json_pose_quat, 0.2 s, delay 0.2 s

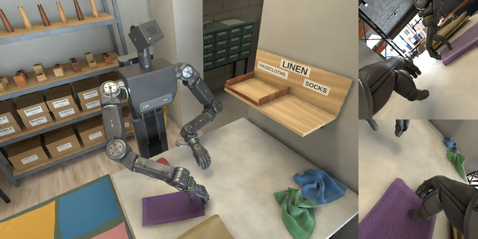R 569 -38 16, -5 -15 -99, 31 94 -16, 41, tips 12 13 104, 18 66 105, 3 66 105, -11 67 102, -23 68 92. L 445 74 56, 46 -3 -89, -88 5 -46, 40, tips 13 -13 104, 18 -66 105, 4 -65 106, -11 -66 102, -23 -67 92. Base. Camera 1081 -342 907, -73 36 -58, 49 87 -8
{"right": {"position": [0.569, -0.038, 0.016], "rotation": [0.014, -0.160, -0.984, 0.078], "gripper": 0.041, "thumb": [0.012, 0.013, 0.104], "index": [0.018, 0.066, 0.105], "middle": [0.003, 0.066, 0.105], "ring": [-0.011, 0.067, 0.102], "little": [-0.023, 0.068, 0.092]}, "left": {"position": [0.445, 0.074, 0.056], "rotation": [0.164, -0.665, 0.707, -0.173], "gripper": 0.040, "thumb": [0.013, -0.013, 0.104], "index": [0.018, -0.066, 0.105], "middle": [0.004, -0.065, 0.106], "ring": [-0.011, -0.066, 0.102], "little": [-0.023, -0.067, 0.092]}, "base": [0.000, 0.000, 0.000]}

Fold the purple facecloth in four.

{"right": {"position": [0.568, -0.039, 0.013], "rotation": [0.013, -0.160, -0.985, 0.068], "gripper": 0.034, "thumb": [0.012, 0.020, 0.103], "index": [0.018, 0.063, 0.105], "middle": [0.003, 0.065, 0.105], "ring": [-0.011, 0.061, 0.102], "little": [-0.023, 0.062, 0.092]}, "left": {"middle": [0.004, -0.065, 0.105], "ring": [-0.011, -0.065, 0.102]}}
